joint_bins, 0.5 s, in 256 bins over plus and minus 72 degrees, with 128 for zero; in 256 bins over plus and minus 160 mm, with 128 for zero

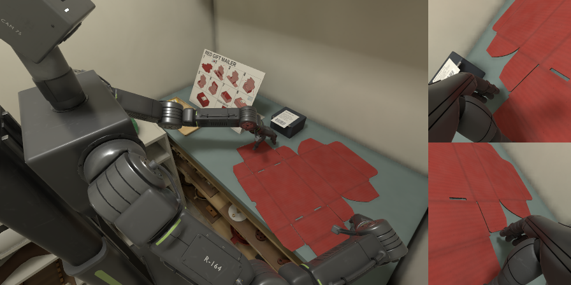R joints 24 49 -10 66 69 -60 -40, 544 -480 813, -1 -4 -100, 93 37 -3, 81, tips 13 -10 103, 18 89 104, 3 90 105, -11 90 102, -24 88 86. L joints 49 -3 -52 57 15 -63 32, 623 -46 811, -2 5 -100, -97 26 3, 81, tips 13 10 103, 18 -89 104, 3 -90 105, -11 -90 102, -24 -88 86. Torso joints 730. Base. Camera 81 -471 1488, 39 60 -70, 80 -59 -6

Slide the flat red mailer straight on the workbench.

132 125 125 121 126 128 126 255 128 128 128 128 128 128 128 128 128 128 128 128 128 128 128 133 127 120 118 137 133 130 255 128 128 128 128 128 128 128 128 128 128 128 128 128 128 128 128 128 128 128
